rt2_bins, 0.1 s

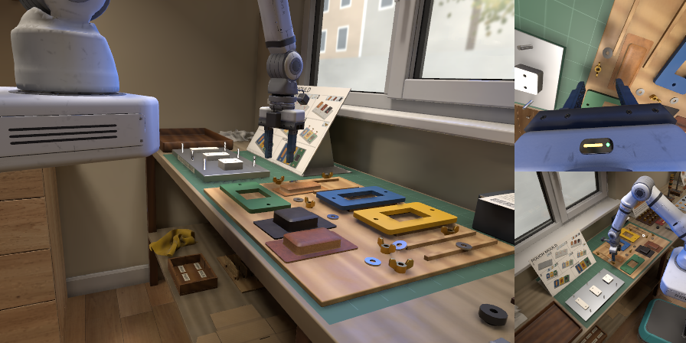R 542 4 88, 0 1 -100, 18 -98 0, 57. Base. Camera -95 -633 270, 64 73 -24, 76 -65 5

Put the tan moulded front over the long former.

0 130 114 125 129 128 108 122 128 128 128
